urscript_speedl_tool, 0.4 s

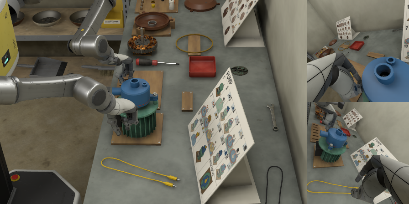R -139 1021 1251, 0 100 0, 75 0 66, 9, tips 16 32 134, 17 69 136, 7 47 81, -11 44 71. L -146 1074 1595, 10 99 -8, -57 -1 -82, 1, tips 17 -39 133, 17 -64 134, 7 -47 78, -11 -43 70. Base. Camera 1246, -2 59 81, 100 4 0

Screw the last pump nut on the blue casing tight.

speedl(in_tool([0.001, 0.000, -0.001, 0.00, 0.00, 0.00]), a=5) # right
rq_move(232) # right
set_thumb([0.000, 0.000, 0.000]) # right
set_index([0.000, 0.000, 0.000]) # right
set_middle([0.000, 0.000, 0.000]) # right
set_ring([0.000, 0.000, 0.000]) # right
speedl(in_tool([0.000, -0.003, 0.001, -0.14, 0.00, 1.09]), a=5) # left
rq_move(255) # left
set_thumb([0.006, -0.046, -0.025]) # left
set_index([0.009, 0.045, -0.025]) # left
set_middle([0.000, 0.000, -0.010]) # left
set_ring([0.000, 0.001, -0.010]) # left
set_base([0.000, 0.000, 0.000])
